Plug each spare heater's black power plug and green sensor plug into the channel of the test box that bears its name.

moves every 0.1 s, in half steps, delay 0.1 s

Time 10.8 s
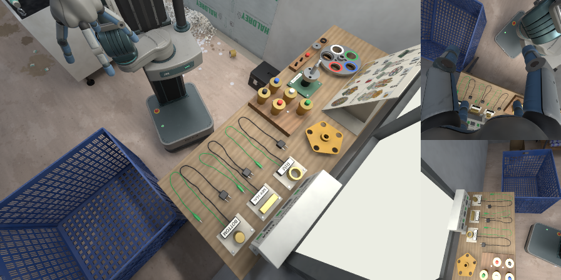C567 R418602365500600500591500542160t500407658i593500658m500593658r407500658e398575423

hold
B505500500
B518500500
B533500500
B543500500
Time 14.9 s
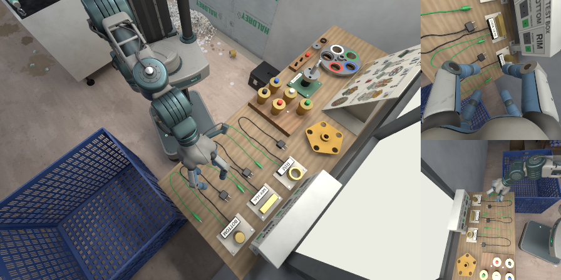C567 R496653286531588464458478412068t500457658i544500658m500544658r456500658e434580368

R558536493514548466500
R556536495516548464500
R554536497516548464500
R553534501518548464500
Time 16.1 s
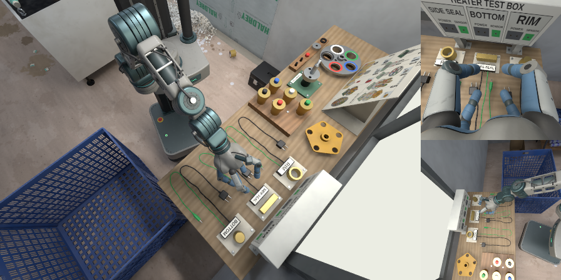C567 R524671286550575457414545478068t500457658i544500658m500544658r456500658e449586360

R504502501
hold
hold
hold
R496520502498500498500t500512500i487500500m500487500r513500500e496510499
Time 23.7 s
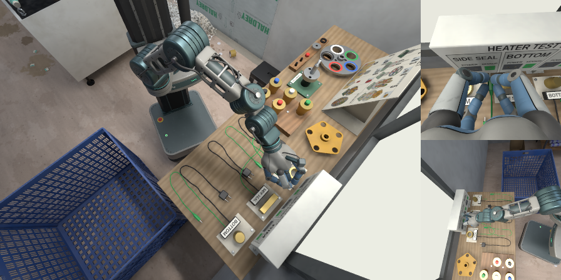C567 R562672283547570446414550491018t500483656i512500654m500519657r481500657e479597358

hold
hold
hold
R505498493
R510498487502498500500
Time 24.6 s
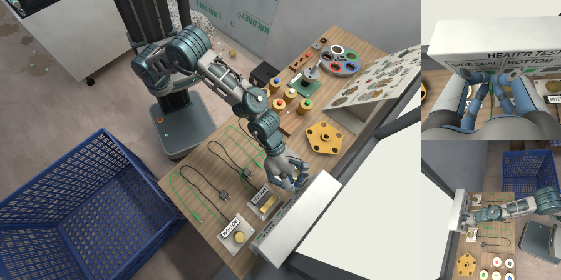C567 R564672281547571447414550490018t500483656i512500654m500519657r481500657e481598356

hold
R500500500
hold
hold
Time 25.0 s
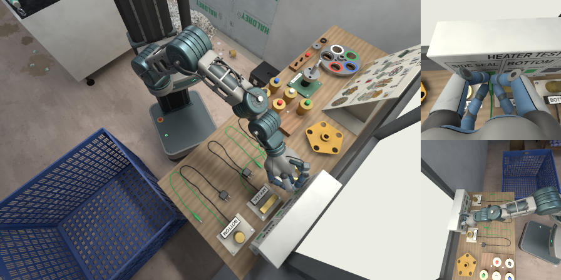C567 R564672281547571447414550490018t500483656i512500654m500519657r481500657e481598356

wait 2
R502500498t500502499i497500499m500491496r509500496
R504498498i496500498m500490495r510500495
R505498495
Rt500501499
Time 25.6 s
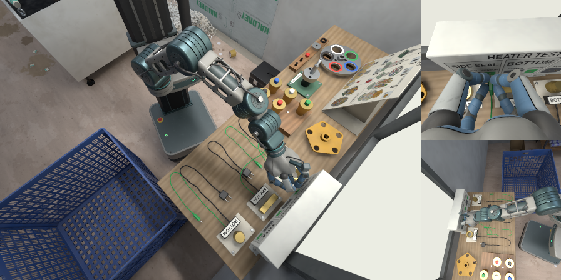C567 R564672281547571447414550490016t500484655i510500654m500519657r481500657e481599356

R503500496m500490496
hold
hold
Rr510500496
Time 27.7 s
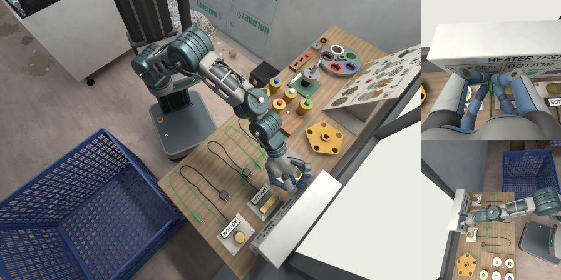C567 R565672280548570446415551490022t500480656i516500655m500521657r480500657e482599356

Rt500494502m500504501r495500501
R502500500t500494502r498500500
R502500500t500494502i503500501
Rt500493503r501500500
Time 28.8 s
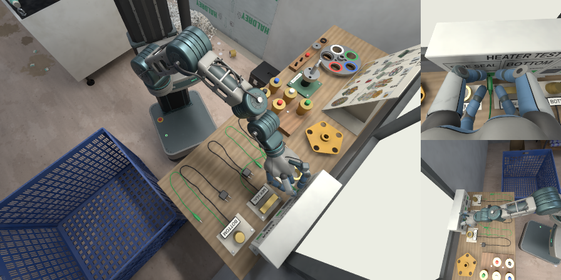C567 R564672280548569446415551489033t500475657i527500657m500527658r474500658e481599356

R500500502482498482500i502500501
R497504506477498477500i500500499
R493508509475498475500t500492502i499500499
R489512511473498475500e487522510
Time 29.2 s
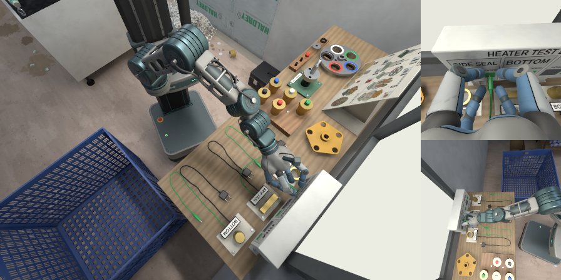C567 R564672281556556439421559482040t500469658i530500658m500528658r472500658e478599358

R487514512473498475500t500503499e495530507
R485516512473498475500t500507498
R489520509473496475500t500507498
R491520509473496475500
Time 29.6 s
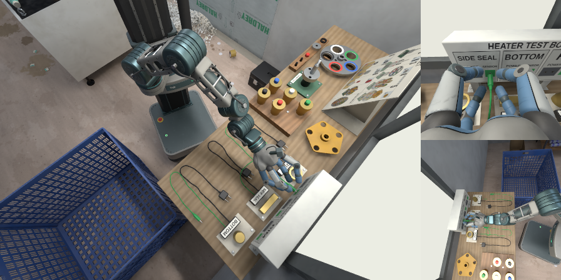C567 R562674283565532431433568469042t500467658i529500657m500528658r472500658e478604359

R491520507475498477500
R495516505479500480500
R498512502484498486500
R498508500491500491500
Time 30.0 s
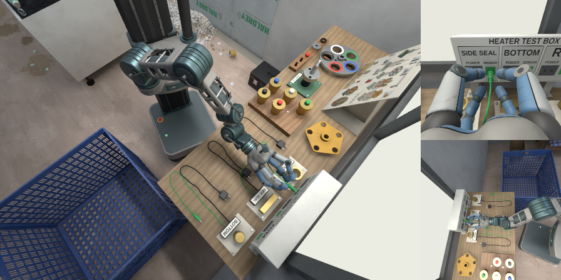C567 R561677285570509429445571455038t500471657i529500657m500528658r472500658e482615358

R498502500496500497500
hold
hold
hold
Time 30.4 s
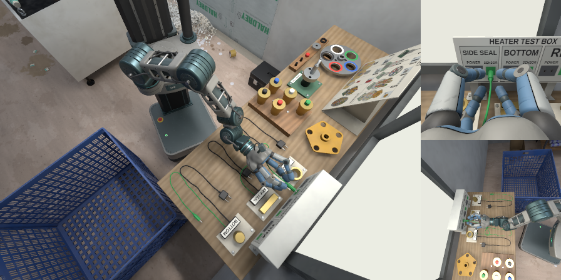C567 R560678285571503429448571452038t500471657i529500657m500528658r472500658e484619358

Rt500505500i496500500m500494499r506500499
Rr506500499
Rt500505500i496500500m500494500r505500500
Rt500505500i496500500m500495500r504500500
Rt500505500i496500500m500496500r504500500
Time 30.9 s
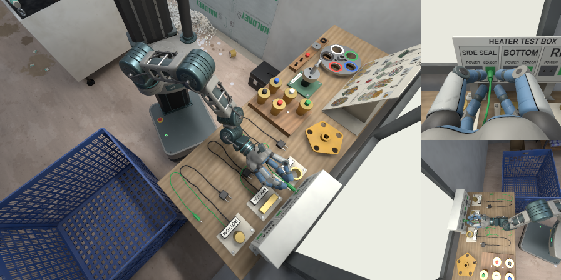C567 R560678285570504429448571452028t500476657i525500657m500523657r477500657e484619358

Rt500505500i496500500m500495500r504500500
Rt500505500i496500500m500495500r504500500
Rt500505500i496500500m500495500r504500500
R502500500t500505500i496500500m500495500r504500500
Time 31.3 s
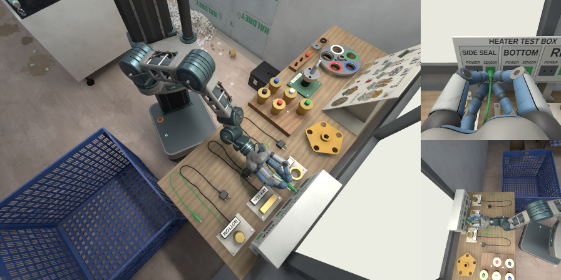C567 R560678285570504429448571452017t500482657i521500657m500518658r481500657e484619358

Rt500505500i496500500m500495500r504500500
R502498500t500505500i496500500m500495500r504500500
R500496498t500505500i496500500m500495500r504500500
R502494498t500499500i495500500m500497500r504500500
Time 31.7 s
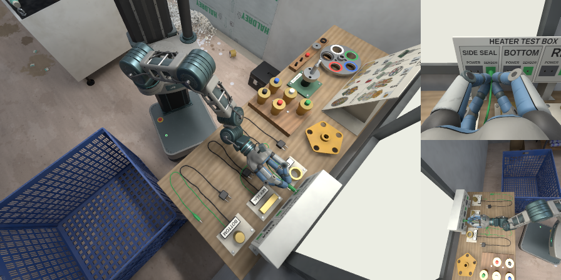C567 R561678285570504429448571452005t500488658i516500657m500512658r486500657e484619358

R503492496i495500500m500500499r505500500
R507494493t500499499i495500500r506500500
R509498491i500500499r506500500
R511500489t500506497i492500495m500490495r509500495
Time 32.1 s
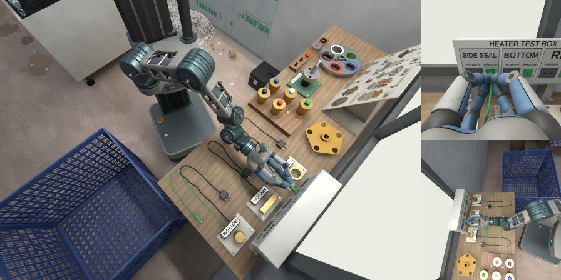C567 R561676284570504429448571452006t500487658i512500658m500512658r488500658e484618358

R510500487
R512498486
R510500487
R509500489
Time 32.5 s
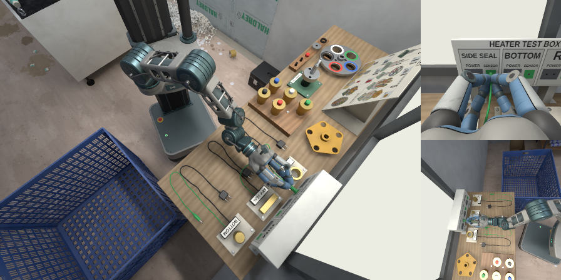C567 R562676283571504429448571452003t500488657i512500657m500511657r490500658e484618357

Ri492500497
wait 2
R505500493
R504500498
R500500500
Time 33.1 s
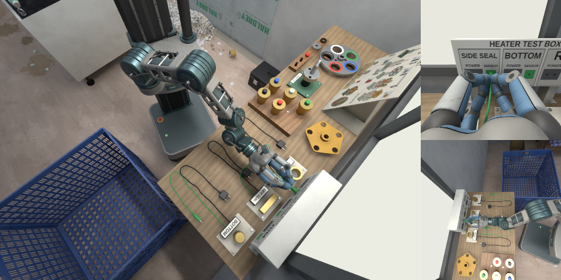C567 R562677283571504429448571452003t500489657i512500657m500511657r490500657e484619357

R498500502m500492496
Rt500501499i497500498m500497498r503500498
R500500500t500494500i505500499m500506499r494500499
Rt500489500i511500500m500512500r488500500
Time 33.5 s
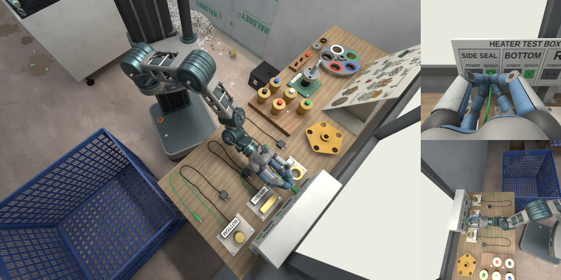C567 R562677283570504429448571452004t500488657i512500657m500511657r489500657e484619357

R498500502t500489500i511500500m500513500r487500500
R496500502t500493501m500509501
R495498505t500495501i506500501m500507501r493500501
R491496509t500495500i506500500m500505500r494500500
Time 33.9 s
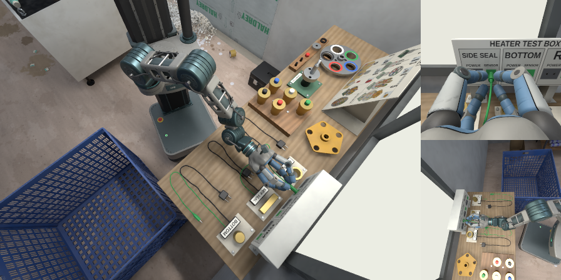C567 R562677283570504429448571452027t500477657i522500657m500523657r477500657e484618358

R486492516t500496500m500504500r496500500
R480482519
R480474521i501500500
R484472516
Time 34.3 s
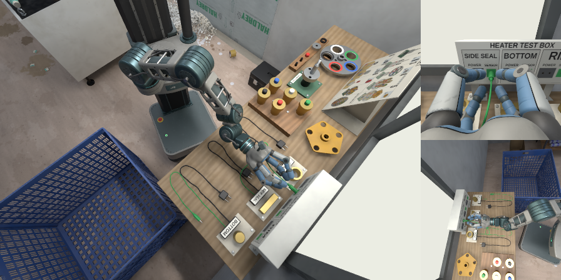C567 R559675286570504429448571452036t500472657i528500657m500527657r472500657e482616360

R491476509
R494486503
hold
hold
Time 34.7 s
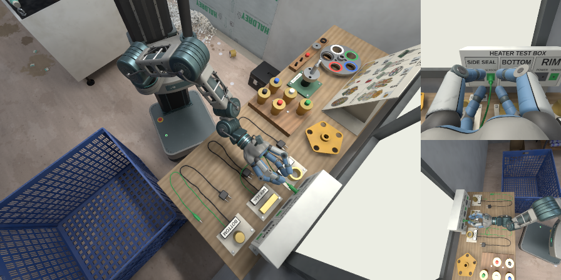C567 R557670289570504429448571452036t500472657i528500657m500528657r472500657e479612362

hold
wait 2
R497498504507500507500
R491494509514500514500
R486488516519498520500
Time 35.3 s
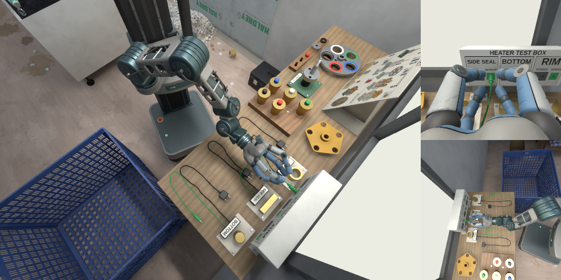C567 R556670289570506429447571453036t500472657i528500657m500528657r472500657e479610362

R484490520523496525500
R483494524526496527500
R480498531528496527500
R477506539528496529500
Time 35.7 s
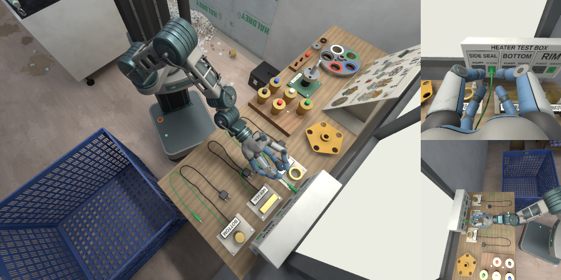C567 R553669293569528433436567463036t500472657i528500657m500528657r472500657e470597364

R474514548528496529500
R471524556526496527500
R471536558526496527500
R474554552521498522500
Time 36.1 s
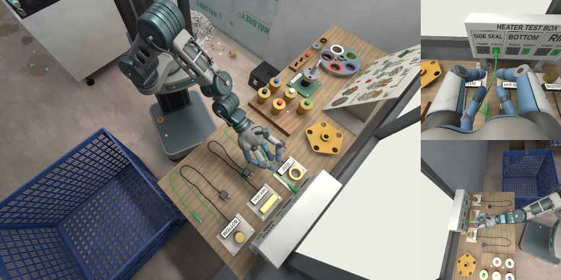C567 R547672303562554443424559473037t500472657i528500657m500528657r472500657e463588369

R481570541514498514500
R487574526509500509500
R494564513
R497544504500500500500
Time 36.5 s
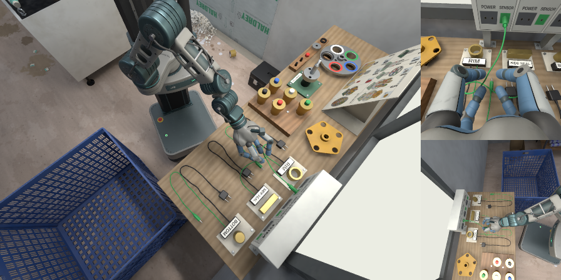C567 R543686312556567450418553479037t500472657i528500657m500528657r472500657e465589369

R498526502
R498512500
R500504500
hold
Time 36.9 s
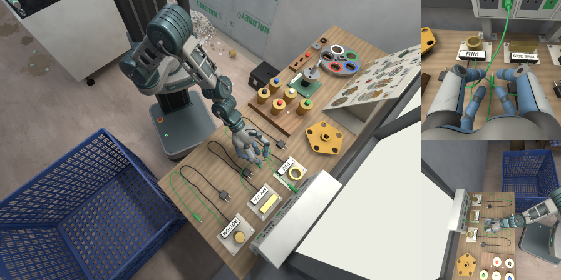C567 R542693313556567450418553479037t500472657i528500657m500528657r472500657e469592368

hold
R487510510500504500500i499500500
R478522519500506500500
R482538518500506500500
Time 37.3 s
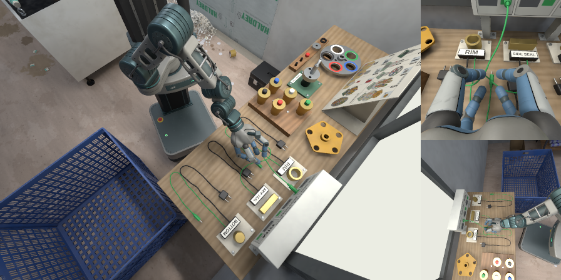C567 R541694314555567450417553480037t500472657i528500657m500528657r472500657e469592368

R495546505
R507540493
R516522484
R520510479
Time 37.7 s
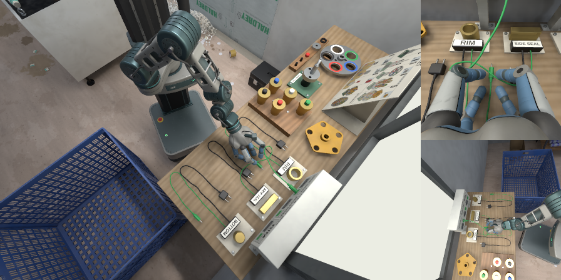C567 R540702315554567448417553482037t500472657i527500657m500528657r472500657e474597368

R521502477
R519502477
R520502479
R512502486
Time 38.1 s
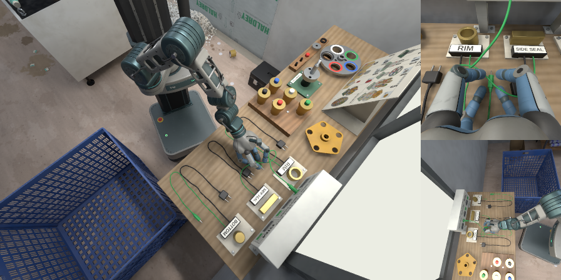C567 R545703310554567448417553482036t500472657i527500657m500527657r473500657e476599365

hold
Rm500501501
Rr499500501
hold
R500502500t500510500i490500500m500491500r509500500
R498506500t500503499i496500499m500496499r504500499
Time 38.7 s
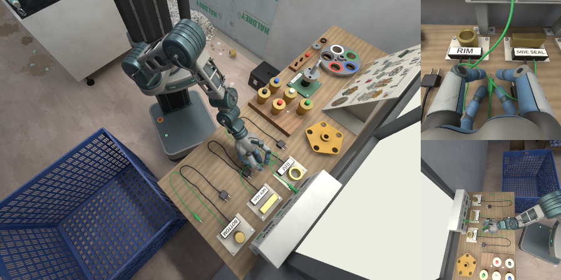C567 R546703309554567448417553482035t500472657i527500657m500527657r473500657e477600364

R498510502t500505498i493500497m500492497r507500497
R498508502t500503499i495500498m500495498r505500498
R498508502i496500499
hold
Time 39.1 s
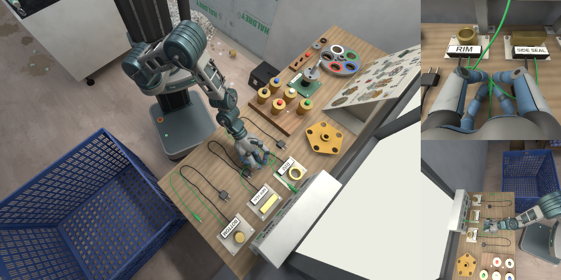C567 R546704309554567448417553482021t500479656i519500655m500520656r480500656e478601364

R498508502i498500500m500497500
Rt500501499m500496499r504500499
Rt500502499i497500499m500495498
Rm500495498
Rr504500499
R500500500500500500500
hold
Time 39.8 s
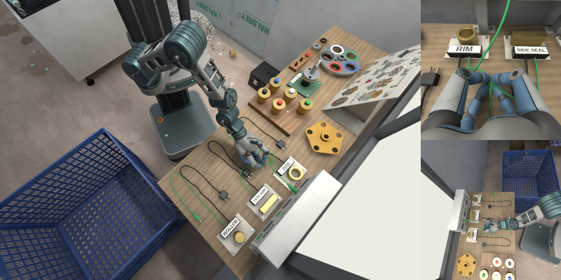C567 R545704309554566448417553481018t500483655i515500655m500519656r481500656e478601364

hold
Rr505500498
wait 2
R497504504
R491504509500500502500
R484504516
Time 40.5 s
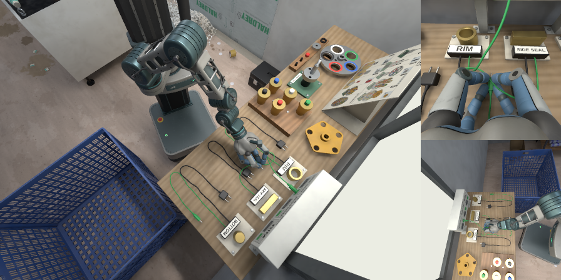C567 R545704310554566448417553481018t500483655i515500655m500519656r481500656e478601364

R477502523502500502500
R473500528
R471498530
R477494525
